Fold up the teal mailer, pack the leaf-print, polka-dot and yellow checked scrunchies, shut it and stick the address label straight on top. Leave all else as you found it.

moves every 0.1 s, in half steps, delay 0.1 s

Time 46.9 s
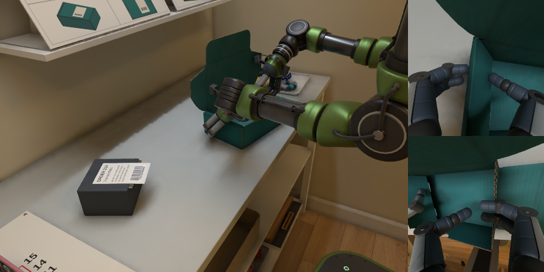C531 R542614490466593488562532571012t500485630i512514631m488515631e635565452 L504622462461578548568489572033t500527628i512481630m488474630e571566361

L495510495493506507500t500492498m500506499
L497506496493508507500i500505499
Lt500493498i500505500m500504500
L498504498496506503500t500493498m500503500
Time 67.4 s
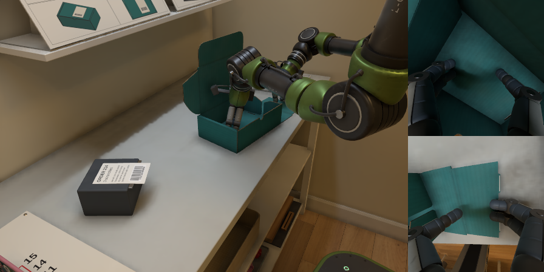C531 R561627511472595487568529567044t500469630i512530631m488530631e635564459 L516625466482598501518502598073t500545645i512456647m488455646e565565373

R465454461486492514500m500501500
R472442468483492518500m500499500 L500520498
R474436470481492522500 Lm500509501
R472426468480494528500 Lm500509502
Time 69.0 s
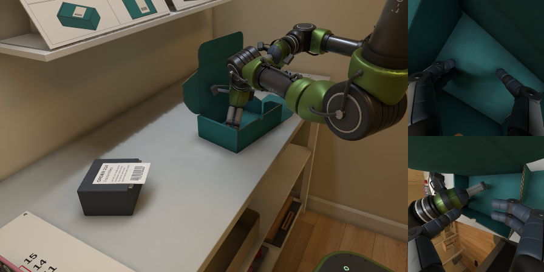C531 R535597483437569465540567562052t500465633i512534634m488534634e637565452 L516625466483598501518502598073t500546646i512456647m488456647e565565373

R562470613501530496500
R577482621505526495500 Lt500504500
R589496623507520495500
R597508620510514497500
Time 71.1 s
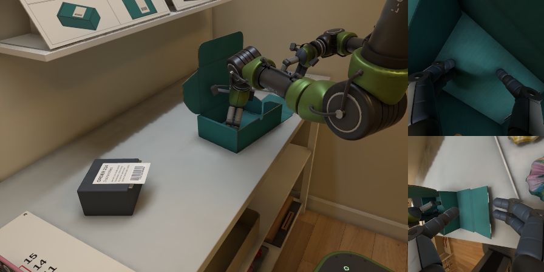C531 R566611523432572487554562557056t500463635i512536636m488536636e640564461 L516625466482598501518503598073t500546645i512456647m488455646e565565373

Lt500503501
hold
hold
R497512490504496486500t500505495i500495495m500495495
R495524479506494471500 Lm500512500
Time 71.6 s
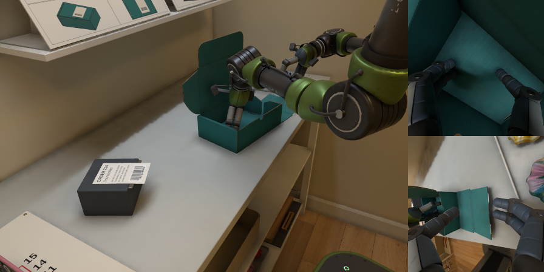C531 R566611524432572487554561557056t500463635i512536636m488536636e640564461 L516625466482598501518503598073t500545646i512456647m488455647e564565373

R494536471510492459500t500505495i500495495m500495495
R494542469510490453500t500501500i500499500m500499500
R494546471511490451500t500508497i500494498m500495498
R494550473509490451500t500503498i500498499m500498499
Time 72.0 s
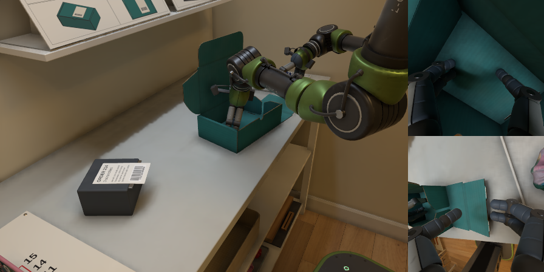C531 R565617519448585487562547562046t500468630i512531631m488531631e639564460 L516625466482598501518502598073t500546646i512456647m488455647e565565373

R495552479508490457500t500510495i500492497m500492497
R496550485507490463500t500497500i500501500m500501500
R495536489503494474500t500497502i500502501
R493522491
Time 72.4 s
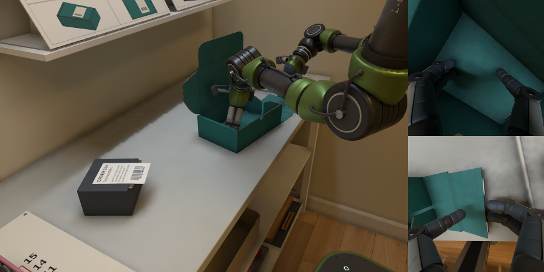C531 R565625516470595489568530567036t500474627i512526629m488526630e636564460 L516625466482598501518502598073t500546646i512456647m488455647e565565373

R488508486
R484502484t500499500 Lm500512500
R486494486
R489488490
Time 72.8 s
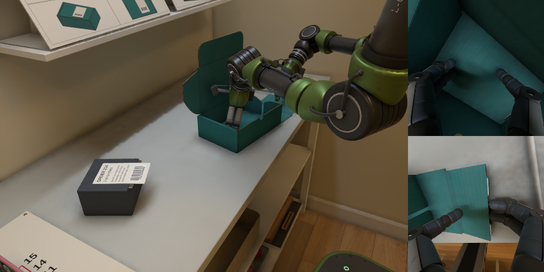C531 R563626514474596489569526568042t500470630i512529631m488530630e635564460 L516625466482598501518502598073t500546646i512456647m488455647e565565373

R491474491497500504500 Lt500502500
R489462488495498505500
R486452484490498511500m500497500
R481450479486498514500
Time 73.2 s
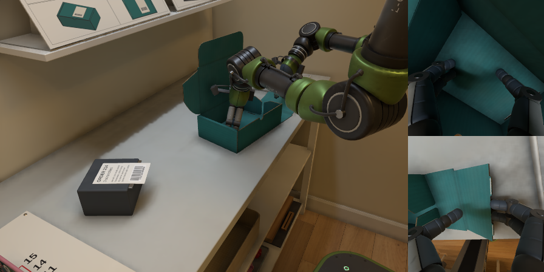C531 R562622513473595488568528568044t500470629i512530631m488532631e635564459 L516625466482598501518503598073t500546645i512456647m488455646e565565373

R477452475484498516500i500499500m500496500
R474456470481498518500
R474464470483498518500i500498500m500495500
R477474475486498514500
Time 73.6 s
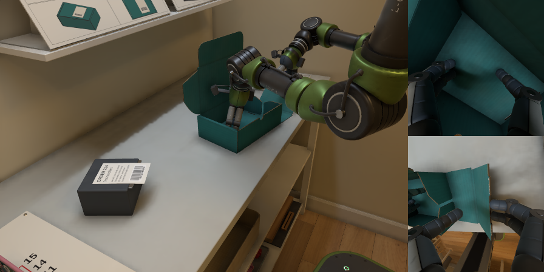C531 R559615509465592481565538566044t500470629i512530631m488531631e635564459 L516625466482598501518503598073t500546645i512456647m488455646e565565373

R495490493493498507500
R514508516502500498500 Lt500502501m500513501
R533530539510502489500i500501500
R543548552517502482500
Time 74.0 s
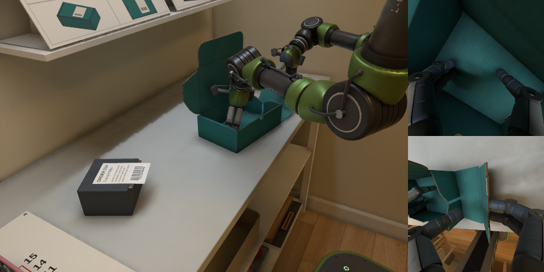C531 R558613508462590478563542565042t500470629i512529631m488528631e635564459 L516625466482598501518503598073t500546645i512456647m488456646e565565373

R538568545519502480500
R528578534517502482500
R516568518514502486500m500502500 Lm500513500
R507550509
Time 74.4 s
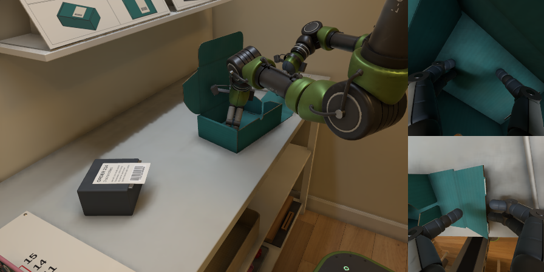C531 R564623515471595486567531568041t500470629i512529631m488527631e635563461 L516625466482598501518503598073t500546646i512456647m488455647e564565373

R503528504
hold
hold
hold
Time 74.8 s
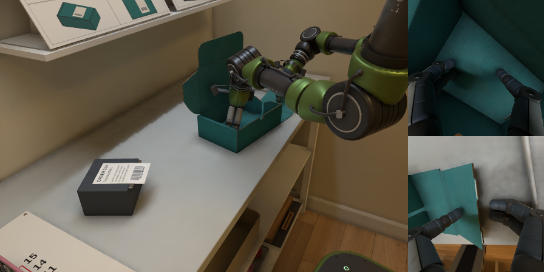C531 R565628516473596489568527568042t500470629i512529631m488529631e635563461 L516625466482598501518503598073t500546646i512456647m488456647e565565373

hold
R486500486
R473500472500502500500
R461494458497500504500 Lm500513499
R456486452493500507500
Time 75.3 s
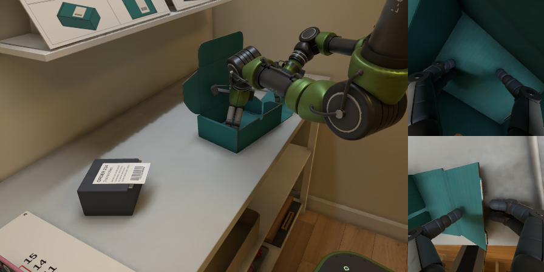C531 R563628514473596489568527568043t500470629i512529631m488529631e635564461 L516625466482598501518503598073t500546646i512456647m488456647e565565373

R458472454488496511500
R463458457486492514500 Lt500502500m500509500
R468446465483492518500
R474438468481492520500 Lm500508501
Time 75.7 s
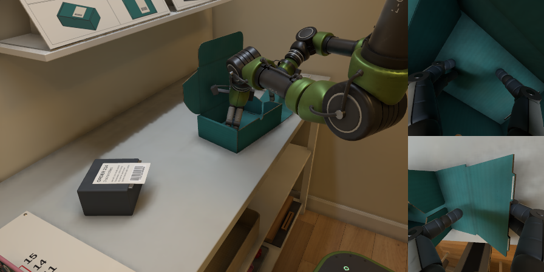C531 R557623507469593484565534568043t500470629i512530631m488529631e635564459 L516625466482598501519502598071t500545646i512456647m488459646e565565373

R472428468480494526500 Lm500507501
R469420464482494530500 Lm500507501
R460418454484494532500i500498500 Lm500506501
R455420446485494534500
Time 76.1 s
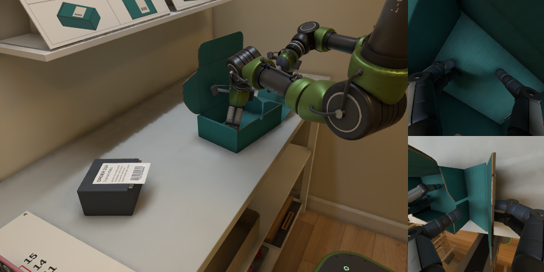C531 R552612502457587474558548566044t500470629i512530631m488530631e635564458 L516625466482598501519502598071t500545645i512456647m488458646e565565373

R446428436488494533500 Lm500505501
R441438430488494533500
R435452425490494529500
R433466425493496525500i500500499m500498499 Lt500503501m500504502
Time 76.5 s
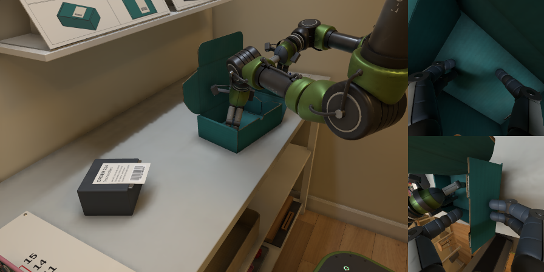C531 R544601492444576467546561564043t500470629i512529631m488531631e636565455 L516625466482598501519502598071t500545645i512456647m488458646e564565373

R442482434493496519500i500501500
R458490452496500512500t500496502i500505502m500502501 Lm500503502
R485488494497506506500t500493506i500507506m500506506
R509480538498516500500m500507507 Lt500504500m500502501
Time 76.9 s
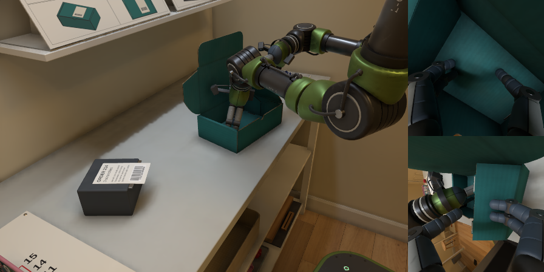C531 R536598483438570464539567563046t500468630i512531632m488531631e636565452 L516625466482598501519503598071t500545646i512456647m488458647e564565373

R536472581498524498500m500507507 Lm500501501
R556470608501530496500t500499501i500501501m500505504
R574480623503528496500m500503502 Lm500500501
R588492625506522497500
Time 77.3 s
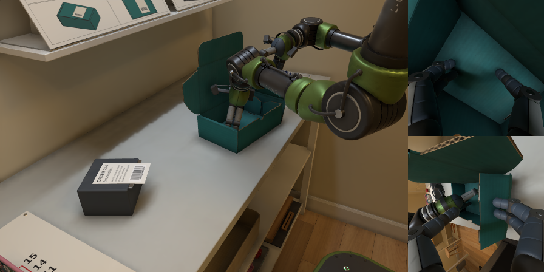C531 R541594494435570471547567558058t500463635i512536636m488539638e638565452 L516625466482598501519503598071t500545646i512456647m488458647e564565374

R599506622510516497500m500499499 Lm500499501
R603518619512510498500m500497498 Lt500505500
R595540606512508498500 Lm500498501
R583564590510506499500
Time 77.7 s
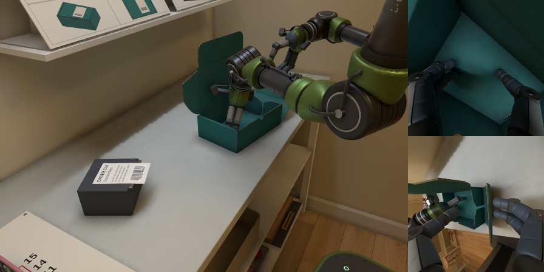C531 R555594513433572480552564556057t500463635i512536636m488537637e639565456 L516625466482598501519502598071t500545645i512456647m488458646e564565374

R560590565508506501500m500499499
R539602540508506501500 Lm500497501
R520582519
R509550507 Lt500506500
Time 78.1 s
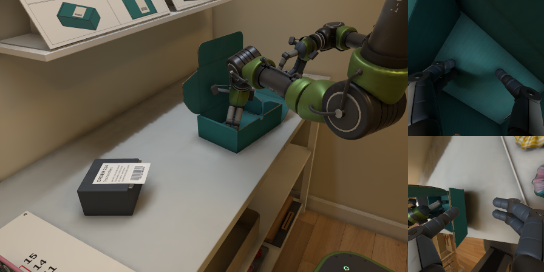C531 R565607523432572485553562557056t500463635i512536636m488536636e640564461 L516625466482598501518502598071t500544645i512456647m488457646e564565373

Lm500497501
Lm500496502
R498502500500500500500
hold
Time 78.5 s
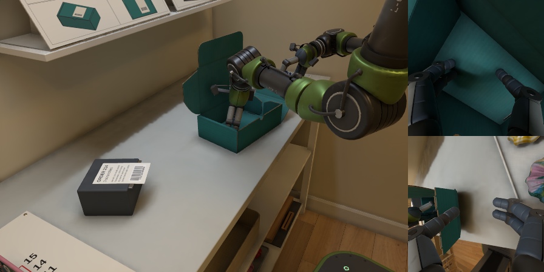C531 R566611524432572487554561558056t500463635i512536636m488536636e640564461 L516625466482598501518503598072t500545645i512456647m488457646e564565374

Lm500495502
Lt500505501
hold
Lm500495501
Lm500494501
hold
R500500498
